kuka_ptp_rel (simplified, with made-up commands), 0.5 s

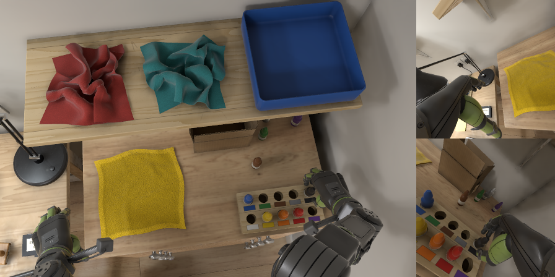R joints 141 43 116 93 -88 -48 -124, 290 -668 69, 6 -1 -100, 95 -30 6, 34, tips 15 22 124, 24 71 125, 6 71 125, -10 40 66, -21 39 59. L joints 99 3 -88 92 -118 91 -92, 483 -94 178, 0 0 -100, -100 0 0, 96, tips 15 12 123, 21 -106 124, 4 -106 125, -13 -107 122, -28 -104 102. Torso joints 403. Base. Camera 283 -323 1044, 27 -17 -95, -50 -86 1

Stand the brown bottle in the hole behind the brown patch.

R: PTP_REL {A1 1.23, A2 -4.77, A3 -3.08, A4 1.18, A5 -1.93, A6 -1.96, A7 5.03}
R: GRIP(34.6)
